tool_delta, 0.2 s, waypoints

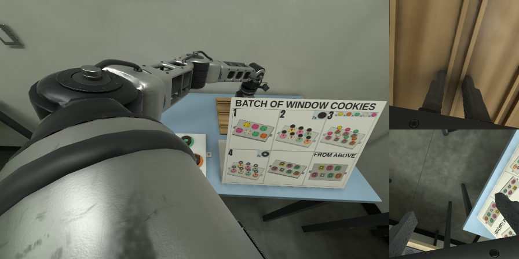R 305 99 -61, 0 100 0, -54 0 84, 110. L 235 478 520, -1 100 0, -2 0 -100, 24. Base. Head 57 50. Camera 500, 0 77 64, 100 0 0

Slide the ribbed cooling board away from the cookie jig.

R500500500 L500500499500501500534 B500500500 E500500
